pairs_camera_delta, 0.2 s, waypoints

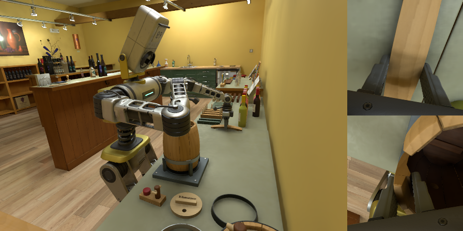R 24 43 963, 2 86 52, 15 51 -85, 21. L 384 77 1416, 5 95 31, 37 -30 88, 44. Base. Camera 554, -5 -95 -31

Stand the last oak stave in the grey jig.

R: position x=+0 y=+3 z=+1 rotation rx=+0.4 ry=-0.1 rz=+0.1 grip=-21 | L: position x=+0 y=+0 z=+0 grip=-10 | base forward=+0 left=+0 turn_left=+0.0
